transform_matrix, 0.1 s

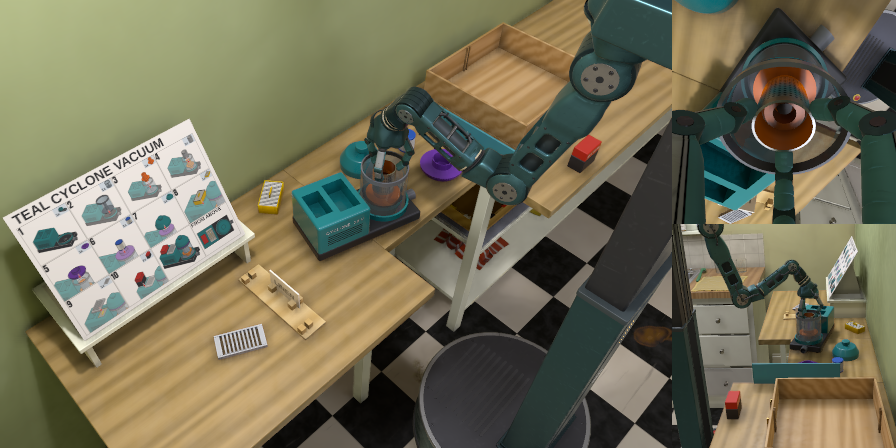R 477 90 1018, 0 1 -100, -99 11 0, 53, tips 0 -35 152, 30 17 152, -30 17 152. Base. Camera -229 982 2096, 46 -47 -75, -71 -70 0
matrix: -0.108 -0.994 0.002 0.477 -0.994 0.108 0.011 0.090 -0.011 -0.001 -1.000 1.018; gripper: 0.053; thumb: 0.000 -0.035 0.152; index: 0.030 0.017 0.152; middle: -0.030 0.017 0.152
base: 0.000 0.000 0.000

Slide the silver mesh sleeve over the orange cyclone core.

matrix: -0.108 -0.994 0.002 0.477 -0.994 0.108 0.011 0.090 -0.011 -0.001 -1.000 1.020; gripper: 0.054; thumb: 0.000 -0.036 0.152; index: 0.031 0.017 0.152; middle: -0.031 0.017 0.152
